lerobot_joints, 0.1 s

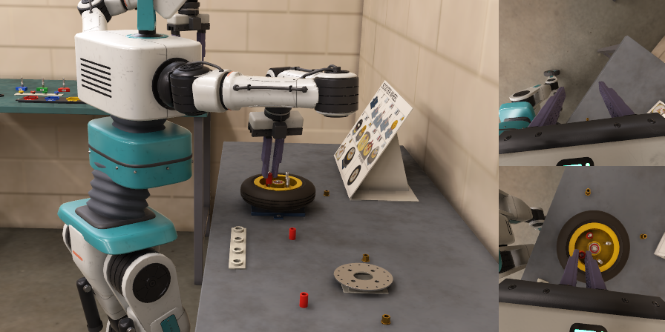R joints 98 60 -100 137 89 -71 8, 333 -157 957, 8 23 -97, 93 -37 0, 15. L joints 135 64 -109 105 -66 106 -45, 390 337 1151, 0 0 -100, 100 6 0, 76. Torso joints 390. Base. Camera -689 -1435 1486, 57 76 -30, 81 -59 2
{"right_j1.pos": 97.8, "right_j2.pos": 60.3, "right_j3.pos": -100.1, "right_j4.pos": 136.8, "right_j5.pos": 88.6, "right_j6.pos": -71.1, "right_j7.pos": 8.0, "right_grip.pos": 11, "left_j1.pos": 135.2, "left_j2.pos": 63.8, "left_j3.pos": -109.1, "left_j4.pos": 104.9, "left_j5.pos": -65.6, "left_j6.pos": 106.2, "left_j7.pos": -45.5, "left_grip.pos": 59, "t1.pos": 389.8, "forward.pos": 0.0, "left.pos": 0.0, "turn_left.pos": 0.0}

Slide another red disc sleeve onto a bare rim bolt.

{"right_j1.pos": 95.5, "right_j2.pos": 60.2, "right_j3.pos": -101.4, "right_j4.pos": 136.7, "right_j5.pos": 85.2, "right_j6.pos": -69.6, "right_j7.pos": 8.4, "right_grip.pos": 0, "left_j1.pos": 135.2, "left_j2.pos": 63.9, "left_j3.pos": -109.1, "left_j4.pos": 104.9, "left_j5.pos": -65.6, "left_j6.pos": 106.2, "left_j7.pos": -45.5, "left_grip.pos": 59, "t1.pos": 389.8, "forward.pos": 0.0, "left.pos": 0.0, "turn_left.pos": 0.0}
